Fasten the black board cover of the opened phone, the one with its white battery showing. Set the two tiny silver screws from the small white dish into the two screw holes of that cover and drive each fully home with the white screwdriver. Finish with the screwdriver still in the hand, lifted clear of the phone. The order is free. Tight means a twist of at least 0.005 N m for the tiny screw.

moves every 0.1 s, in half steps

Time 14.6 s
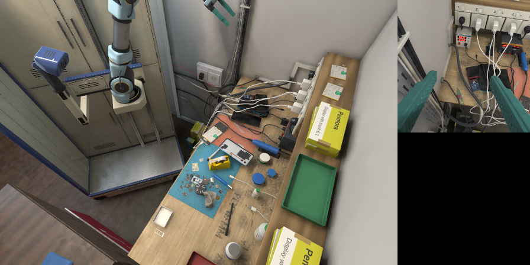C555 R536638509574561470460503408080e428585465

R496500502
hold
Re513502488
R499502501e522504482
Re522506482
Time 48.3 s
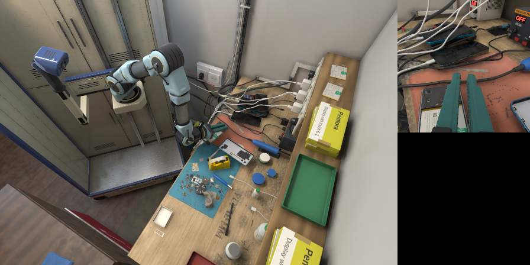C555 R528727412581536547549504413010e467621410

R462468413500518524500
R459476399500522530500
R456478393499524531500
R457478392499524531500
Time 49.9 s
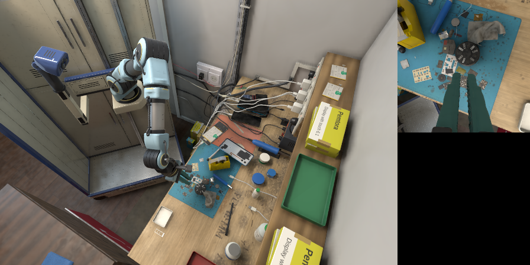C555 R481722333537593504472515405010e456613406

R427520440499518526500
R427520440499518526500
R429522442500518524500
R427522440498518523500
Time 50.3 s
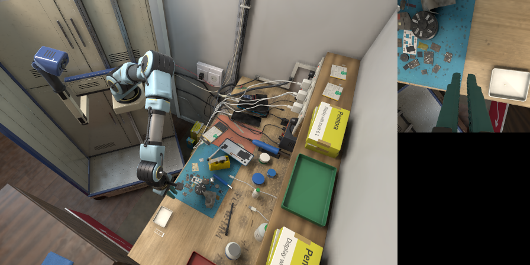C555 R466727319519598501457509410010e460622399

R429520442498518523500
R436518448500516521500
R445516456500514518500
R460510470499510513500
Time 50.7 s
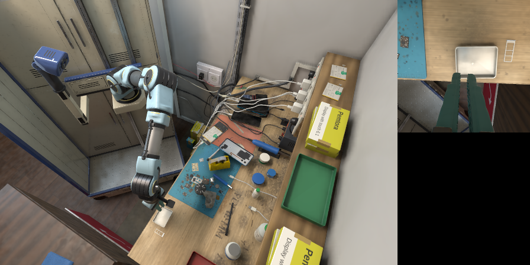C555 R453730308504600499446502416010e461632392

R475506483499506507500
R488504492
R496502499499500501500
hold
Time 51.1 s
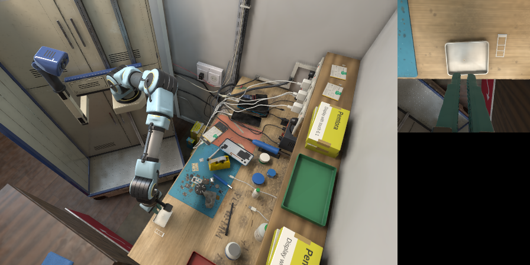C555 R451731307501600499444500417010e461634390

hold
R504506498
R511512494
R516522491
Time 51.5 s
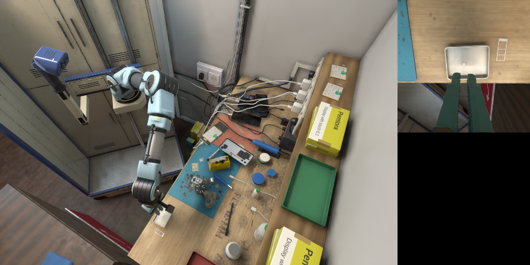C555 R452733305501600499445500417010e462635390

R521528489
R516530491
R508526494
R503522497
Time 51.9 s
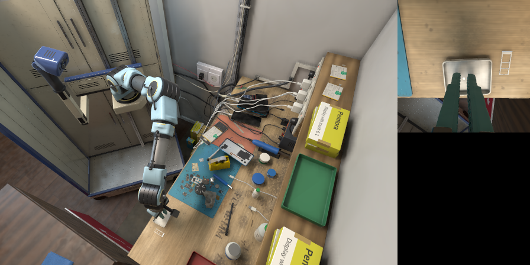C555 R456739304501600499444500417010e463641387

R501514499
R499510501
hold
hold
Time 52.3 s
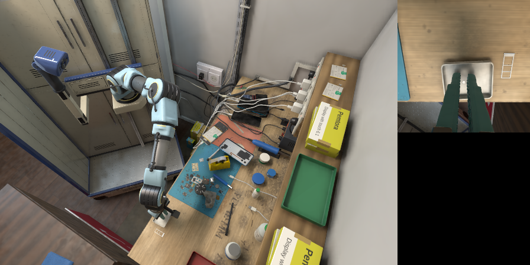C555 R456741303501600499444500417010e463642387

hold
R499500501500500500497
hold
hold
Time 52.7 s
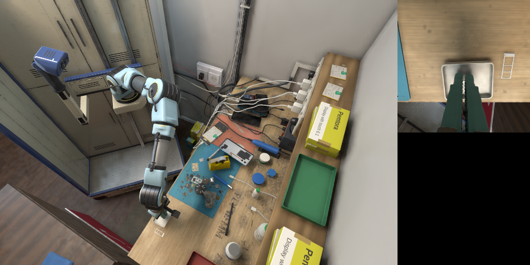C555 R456741303501600499444500417003e463642387

R497500500500500500497
hold
hold
hold
R499494501
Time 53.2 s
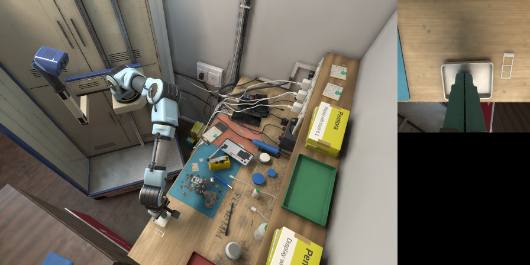C555 R456741303501600499444500417000e463642387

R499484501
R502472507500498497500
R509462514500496492500
R524458530498490485500
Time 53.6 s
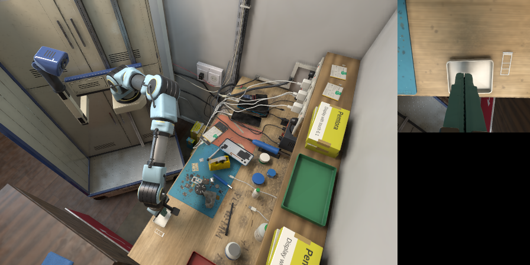C555 R457735305504600499446501416000e462638389

R535458548499484477500
R549462565500480470500
R558468576499476465500
R564470581498474460500
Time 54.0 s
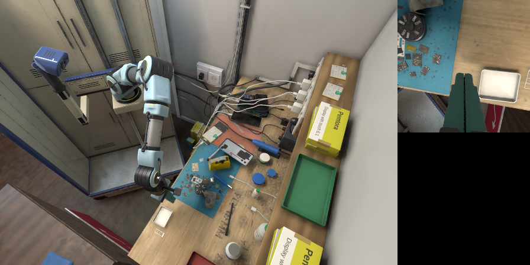C555 R468727318525597500460510409000e458622397

R563470580498472460500
R561472581498472460500e466454523
R560476583498474460500
R554484583499474462500
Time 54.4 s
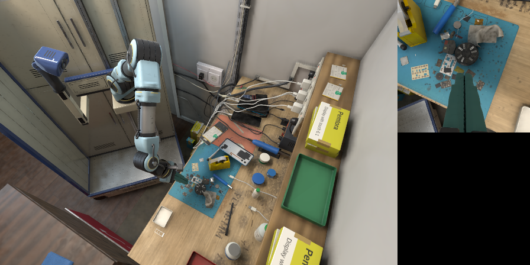C555 R482721336553585505484516403000e450610403

R546494584499472462500
R538508587498472460500
R532518587498474460500
R526524588499474462500
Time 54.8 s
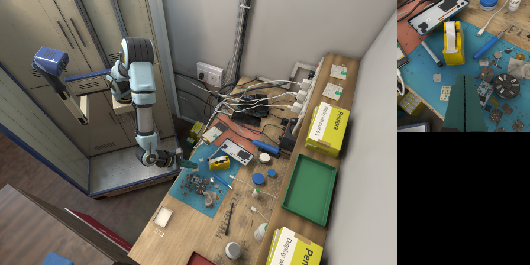C555 R492722355573567516509515401000e445609400

R526526588499472462500
R526528588498472460500
R523528585496474462500
R520530577498476466500
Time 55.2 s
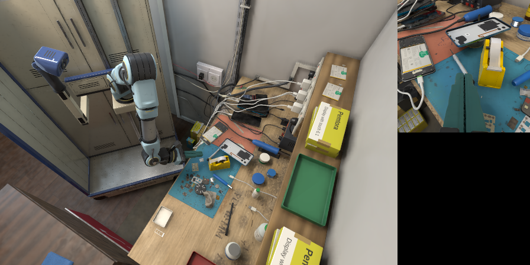C555 R498728374584544531532507405000e447618391

R518532564498480472500
R511534545499486480500
R504534525499492489500e527550481
R501534511501496496500e562552512
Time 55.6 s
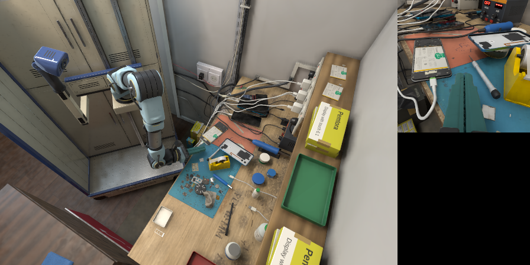C555 R501735384586531540542500409000e452630385

R499526504e587554540
R499516501e561538533
R499510501e523518510
R499506499e506508500
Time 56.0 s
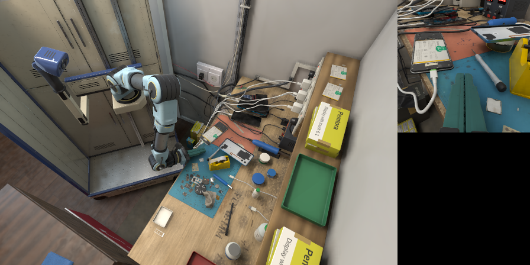C555 R501739384586531541543500410000e464638390

R499506501
hold
R499504501499500501500
hold
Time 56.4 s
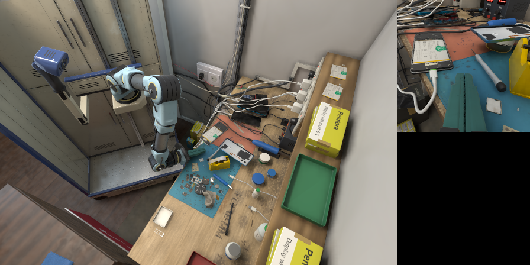C555 R501739384586530541543500410000e464638390

hold
hold
R499502501
hold
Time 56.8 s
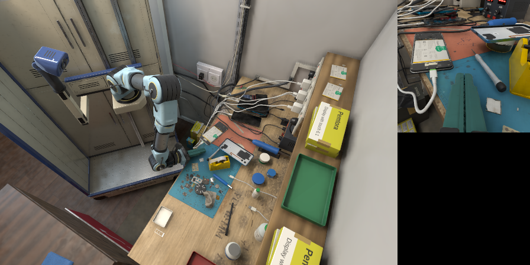C555 R501739384586530541543500410000e464638390

R499502501500500500510
R499502501500500500509
hold
hold
